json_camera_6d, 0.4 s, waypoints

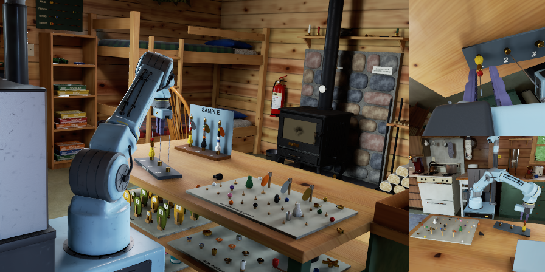R -172 -23 1643, -6 98 18, 42 19 -89, 21. Base. Camera 432, 6 -98 -19
{"arm": {"position": [-0.172, -0.023, 1.643], "rotation": [0.903, -0.027, 0.428, 0.425, 0.189, -0.885], "gripper": 0.021}, "base": [0.000, 0.000, 0.000]}

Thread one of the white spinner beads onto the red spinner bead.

{"arm": {"position": [-0.088, -0.020, 1.581], "rotation": [0.991, 0.036, 0.127, 0.118, 0.189, -0.975], "gripper": 0.021}, "base": [0.000, 0.000, 0.000]}
